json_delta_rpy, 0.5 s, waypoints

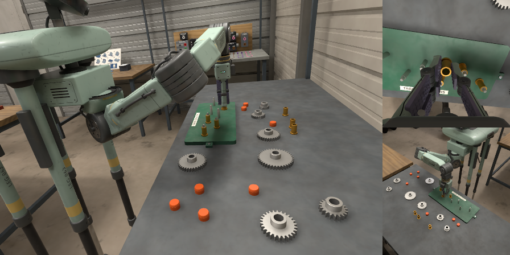R 599 214 106, 0 -1 -100, 13 -99 1, 16. Base. Camera 639 -640 387, -19 89 -41, 98 16 -11

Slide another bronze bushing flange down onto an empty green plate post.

{"arm": {"position": {"x": -27.6, "y": 50.5, "z": -14.6}, "rotation": {"roll": 0.5, "pitch": 0.2, "yaw": 0.0}, "grip": 0.07}}
